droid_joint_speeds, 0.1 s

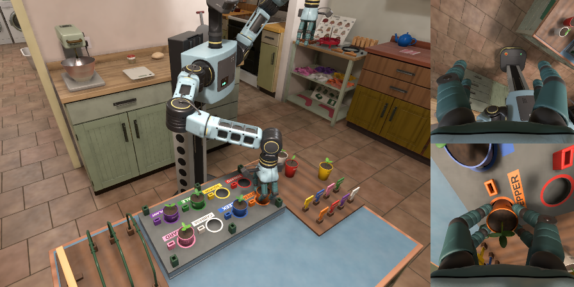R joints 81 73 -89 90 -93 82 66, 474 -431 73, 0 0 -100, -66 75 0, 29, tips 19 -23 131, 19 23 131, -19 24 131, -19 -23 131. L joints 158 30 -127 81 -37 106 -51, 415 186 464, 0 0 -100, 0 -100 0, 112, tips 19 66 131, 19 -66 131, -19 -66 131, -19 66 131. Torso joints 688. Base. Camera 630 -1118 753, -38 73 -57, 89 46 1

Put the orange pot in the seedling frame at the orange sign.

[-0.01, -0.01, 0.01, -0.01, 0.00, 0.00, 0.00, 0.87, 0.000, 0.000, 0.000, 0.000, 0.000, 0.000, 0.000, 0.000, 0.000, 0.000, 0.000, 0.000, 0.00, 0.00, 0.00, 0.00, 0.00, 0.00, 0.00, 0.00, 0.000, 0.000, 0.000, 0.000, 0.000, 0.000, 0.000, 0.000, 0.000, 0.000, 0.000, 0.000, 0.000, 0.000, 0.000, 0.00]
